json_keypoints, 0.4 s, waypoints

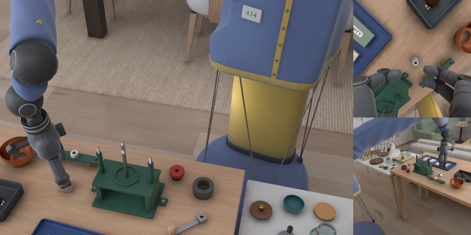R 802 -347 98, -14 3 -99, -64 -77 7, 46, tips 0 -35 159, 15 33 160, -15 34 160. Camera 1332 227 925, -68 -31 -67, -41 91 0
{"arm": {"points": [818.8, -349.9, 217.0, 823.0, -321.7, 95.9, 781.1, -371.9, 100.5], "thumb": [0.0, -34.6, 158.8], "index": [15.2, 33.3, 160.1], "middle": [-15.2, 33.6, 159.9]}}

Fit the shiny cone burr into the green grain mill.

{"arm": {"points": [817.8, -350.6, 181.1, 822.5, -322.2, 60.1, 780.6, -372.4, 64.4], "thumb": [0.0, -34.4, 158.9], "index": [15.2, 32.5, 160.0], "middle": [-15.2, 33.7, 159.8]}}
